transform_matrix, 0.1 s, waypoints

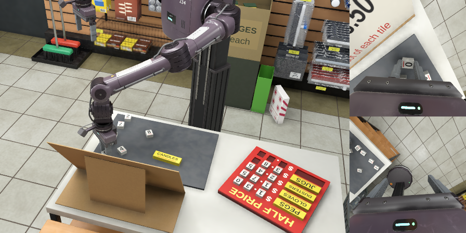R 463 -203 331, 0 0 -100, 0 -100 0, 110. L 627 185 30, 0 0 -100, -8 -100 0, 31. Base. Camera 1156 1171 1084, -52 -59 -62, -77 63 5
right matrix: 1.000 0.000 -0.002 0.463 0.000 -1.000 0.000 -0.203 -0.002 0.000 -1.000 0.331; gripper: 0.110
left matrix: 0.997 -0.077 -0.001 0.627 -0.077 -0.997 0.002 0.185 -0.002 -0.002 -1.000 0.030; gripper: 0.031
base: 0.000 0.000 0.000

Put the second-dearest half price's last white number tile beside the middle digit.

right matrix: 1.000 0.000 -0.001 0.463 0.000 -1.000 0.000 -0.202 -0.001 0.000 -1.000 0.331
left matrix: 0.998 -0.068 0.000 0.626 -0.068 -0.998 0.001 0.185 0.000 -0.001 -1.000 0.045; gripper: 0.024
